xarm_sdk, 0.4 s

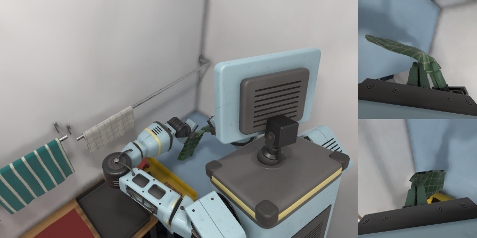R 483 -92 245, 69 25 -68, -64 -24 -73, 2. L 477 -19 251, 20 -61 -76, 15 -75 64, 2. Base. Camera -122 456 1099, 60 -39 -70, -52 -85 2
right.set_servo_cartesian([482.6, -92.4, 245.2, -132.9, -0.3, -70.0])
right.set_gripper_position(18)
left.set_servo_cartesian([477.2, -19.0, 250.5, 139.9, -3.4, 14.0])
left.set_gripper_position(18)
base.move(0.0, 0.0, 0.0)

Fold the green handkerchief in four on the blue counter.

right.set_servo_cartesian([483.2, -91.6, 250.0, -131.8, -0.4, -71.0])
right.set_gripper_position(28)
left.set_servo_cartesian([477.7, -17.6, 246.6, 140.3, -2.0, 13.0])
left.set_gripper_position(28)
